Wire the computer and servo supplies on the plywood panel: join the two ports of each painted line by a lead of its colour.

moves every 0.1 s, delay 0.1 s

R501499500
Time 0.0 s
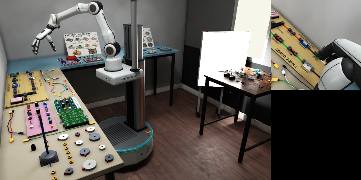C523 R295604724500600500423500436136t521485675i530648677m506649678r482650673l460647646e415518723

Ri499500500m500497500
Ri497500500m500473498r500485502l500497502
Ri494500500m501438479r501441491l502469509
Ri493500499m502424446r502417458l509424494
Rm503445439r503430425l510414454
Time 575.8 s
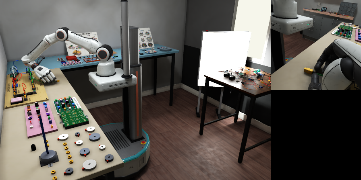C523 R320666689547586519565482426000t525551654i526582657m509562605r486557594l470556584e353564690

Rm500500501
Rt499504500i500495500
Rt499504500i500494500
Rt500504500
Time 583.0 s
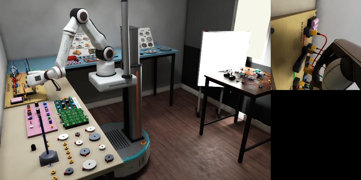C523 R304646624443544570421496438000t525556655i527576658m510564589r485561579l469559572e401527644

Rt501505497
R500499502
R500499503
hold
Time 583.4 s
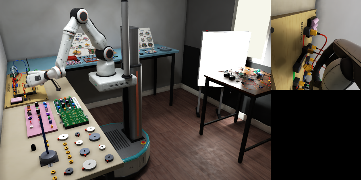C523 R304646624443544569421496438000t525557654i527574656m510564588r486561579l469559572e401527644

Ri501495498m500500501
Rt500505498i501495498
Rt500507497i501494497
Ri502493496
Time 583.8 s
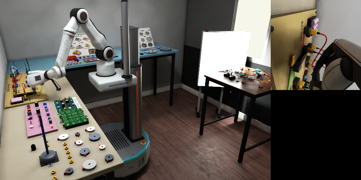C523 R304646624443544569421496438000t524558654i527574656m510564589r486561579l469559572e401527644

Rt501508496i502492495
Rt502509496i502491495
Ri501491495
R502498501t501506497i501494496m500501498r500501499l500501499
R506492501496502499500t500500498i500500498m499499503r500499502l500499502
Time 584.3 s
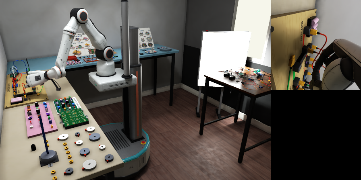C523 R304646624443544569421496438000t525558654i528574656m510564589r486562579l469560572e401527644

R510487501491504497500t500489500i499512500m499499508r500497509l501497508
R510486501487505495500t499482503i498518501m499498515r500498509l501498508
R508488501485506494500t499485502i497516501m500499512r500498506l501498509
R506491501485506494500m500500508r500500503
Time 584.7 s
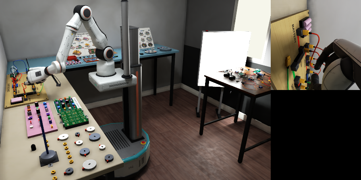C523 R309642624453562563416491446014t524541655i525591656m509562603r486559588l469556582e407521652

R506494501485506494500r500500503l501498504
R505497501484507494500r500500503l501500502
R504499500484507494500t501501500m500500501r500500503l501500501
R503500500484506494500r500499502
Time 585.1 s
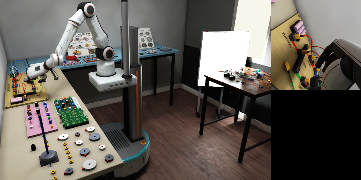C523 R312642623465579550411488457015t524541655i525593656m509562605r486558592l470556585e412518660

R502501500484506493500r500499502
R501502501485506493500
R501503501485506494500
R501504501484506494500
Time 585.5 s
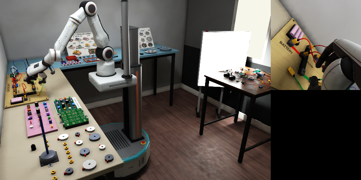C523 R313644622478592533406489468015t525541655i525593656m509562605r486557593l470556585e413516665

R502505501484507493500
R502507499485507493500
R502509498485506494500
R503511497487505494500
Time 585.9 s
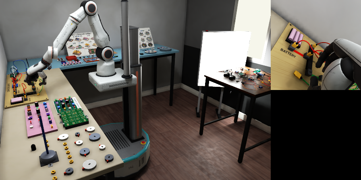C523 R314648620491599513402493479015t525541655i525593656m509562605r486557593l470556585e413515667

R503511497490504495500
R502507498
hold
R501499501500500500500
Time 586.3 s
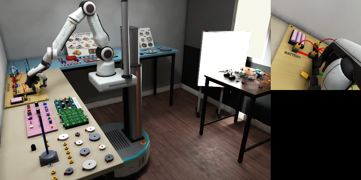C523 R315651619494600506402496482015t525541655i525593656m509562605r486557593l470556585e411516667

hold
hold
R500508500498500500500
R499517499496500499500
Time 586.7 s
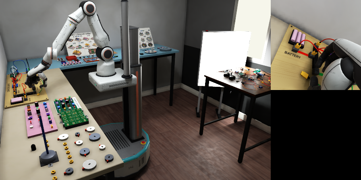C523 R315653619495600505402496482015t525541655i525593656m509562605r486557593l470556585e410516667

R499522500495500499500
R500522500495500500500
R501518500496500500500
R501513500
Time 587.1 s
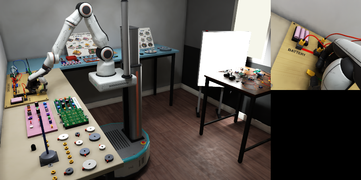C523 R315662618496600499402496482015t525541655i525593656m509562605r486557593l470556585e404519664

R501506500
hold
hold
Rt500501499
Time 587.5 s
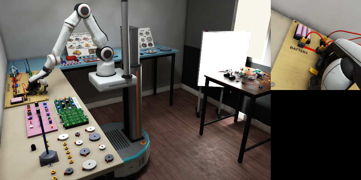C523 R315664618496600499402496482014t525542654i525593656m509562605r486557593l470556585e403519663

Rt500503499i500497499m500500496r500500497l500500497
Rt500504500i500496500m500499500r500500501l500499500
Ri500496500m500500501r500500501l500500501
Ri500496501
Rt499502500i500495500
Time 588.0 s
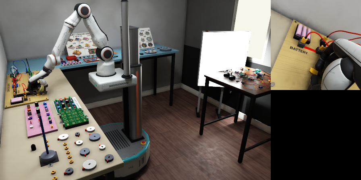C523 R315664618496600499402496482008t525546655i525588657m509562605r486557594l470555585e403519663

Rt500502500i501495500
Rt500503500i501495500
Rt500503500i501495500
Rt500503500i500495500
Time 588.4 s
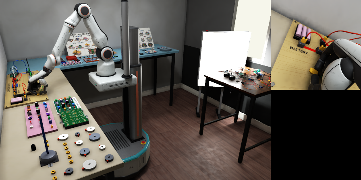C523 R315664618496600499402496482003t524548655i526583657m509562605r486557594l470556585e403519663

Rt500499500i500499500
Rt500501499i500498499m500500499r500500499l501500499
Rt501504498i501496497m500500496r500500496l501500496
R501499501t501507497i501494496m500499495
R501496501m500500495r500500496l501501496
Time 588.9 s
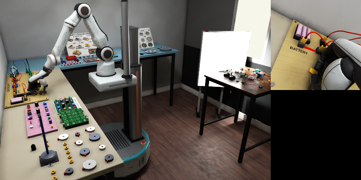C523 R315664618496600499402496482001t525549654i526581656m509562602r486557591l470556582e403519663

R500492501i501494498m500500495r500500496l501501496
R500489501m500500496r500500496
R500487501t501506497m500500496r500501496l500501497
R500490501t501507497i501494497m500500496r500501496l500501497
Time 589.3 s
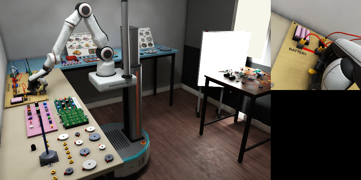C523 R315660618496600499402496482001t525549654i526580656m509562597r486557586l470557578e406518665

Rm500500496r499501496l500501497
Rm500500496r499501496l500501497
hold
R502498501501499500500m500501497r500502498l500501498
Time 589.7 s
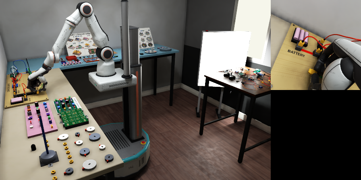C523 R315659618496600499402496482001t525549654i526580656m509562591r486559581l469558574e406518666

R507493502502495503500
R512488503502490506500m500502498r500502498
R514488503502487507500
R513492502503486506500
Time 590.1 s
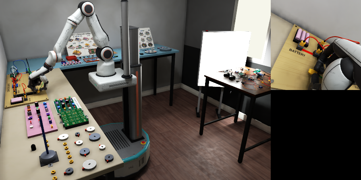C523 R318655619489599501405489470002t525549654i526580656m509564589r486561580l469559573e412515669

R511496501504486505500
R509498500504485505500
R508499500504484505500
R507500500503484505500
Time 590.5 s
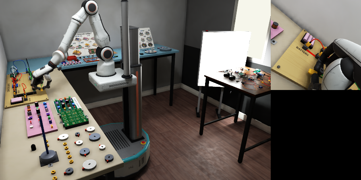C523 R322654619480598504416485448002t525549654i526580656m509564589r486561579l469559573e415514671

R507500500503484505500
R507501500503483504500
R506501500503483504500
R507502501502482504500
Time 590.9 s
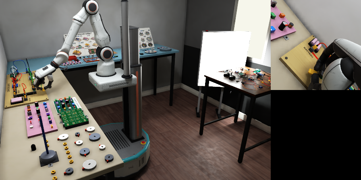C523 R324654619472596504430482431002t525549654i526580656m509564589r486561579l469559573e415514673

R507502502502482504500
R507502502502481503500
R506502502502481502500
R504502502502481502500
